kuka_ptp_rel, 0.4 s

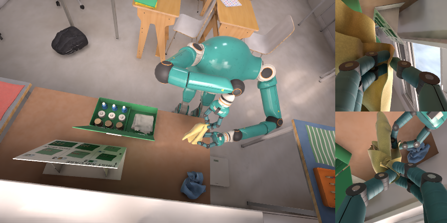R joints 127 61 -68 117 93 -101 29, 475 -112 337, 35 -11 -93, 55 83 11, 0, tips 0 0 144, 12 10 148, -12 12 144. L joints 73 47 -60 103 -76 6 33, 528 -98 187, 30 -95 -11, 93 27 26, 0, tips 0 6 146, 12 -10 147, -12 -9 147. Torso joints 392. Base. Camera 799 -416 1028, -45 11 -89, -12 98 18

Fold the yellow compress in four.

L: SET_thumb({thumb_x 0.0, thumb_y -1.8, thumb_z 0.0})
L: SET_index({index_x 0.0, index_y 6.1, index_z -0.1})
L: SET_middle({middle_x 0.0, middle_y 5.7, middle_z -0.3})
